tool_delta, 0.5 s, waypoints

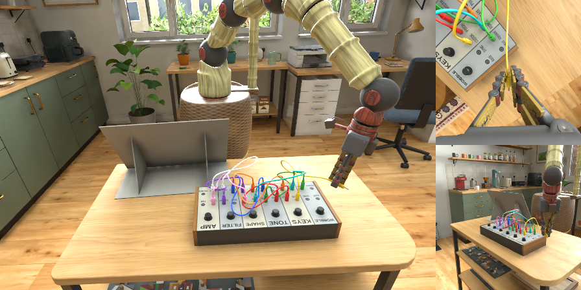R 346 466 611, -14 99 10, 58 0 81, 10. Base. Camera 576, -2 48 88, 100 4 0

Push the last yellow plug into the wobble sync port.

R543449456525563448497 B500500500
